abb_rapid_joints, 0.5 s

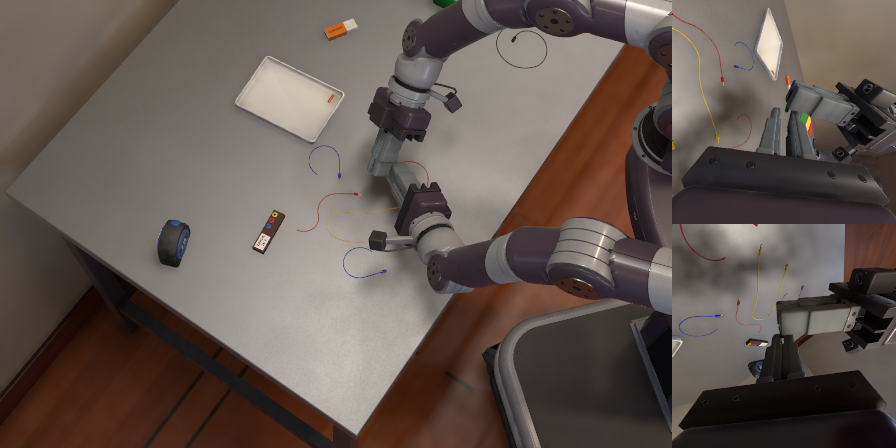R joints 37 23 60 64 63 49 -100, 483 -318 137, 45 50 -74, -32 86 39, 4. L joints -38 66 26 60 122 54 94, 453 -306 117, 11 -94 -31, -32 -33 89, 13. Torso joints 780. Camera 726 368 1590, -9 -38 -92, -97 24 0
T_ROB_R: MoveAbsJ [36.7,23.4,59.8,64.3,62.9,48.9,-99.8], vmax, fine, tool0;
T_ROB_R: g_MoveTo 3.8;
T_ROB_L: MoveAbsJ [-37.7,66.0,25.5,59.8,122.5,53.6,94.3], vmax, fine, tool0;
T_ROB_L: g_MoveTo 12.8;
Set_torso [780.3];

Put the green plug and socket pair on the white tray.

T_ROB_R: MoveAbsJ [36.7,23.4,59.9,64.3,63.0,48.9,-99.8], vmax, fine, tool0;
T_ROB_R: g_MoveTo 0.0;
T_ROB_L: MoveAbsJ [-36.7,61.8,27.0,63.7,118.8,52.6,92.3], vmax, fine, tool0;
T_ROB_L: g_MoveTo 15.8;
